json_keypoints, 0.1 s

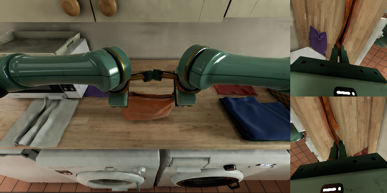R 432 -112 1147, 47 1 -88, 88 0 47, 5. L 428 73 1148, 48 0 -88, -88 0 -48, 7. Base. Head 0 46. Camera 120 0 1465, 70 0 -72, 0 -100 0
{"right": {"points": [374.7, -112.5, 1253.1, 420.6, -111.6, 1141.5, 442.4, -111.6, 1153.2]}, "left": {"points": [370.2, 73.8, 1253.2, 416.4, 73.4, 1141.6, 439.7, 73.4, 1154.4]}, "base": [0.0, 0.0, 0.000], "head": [0.001, 0.799]}

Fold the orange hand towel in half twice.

{"right": {"points": [371.4, -112.0, 1252.9, 418.6, -111.6, 1142.1, 436.7, -111.6, 1151.7]}, "left": {"points": [367.8, 73.8, 1253.3, 412.7, 73.3, 1141.2, 436.7, 73.3, 1154.0]}, "base": [0.0, -0.1, 0.000]}
